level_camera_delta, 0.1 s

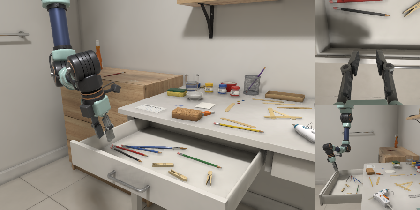R -170 310 733, 14 97 21, 84 0 -54, 34. Base. Camera 435, 0 28 96, 100 1 0

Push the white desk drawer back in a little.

R470508461495506504500 B500500500
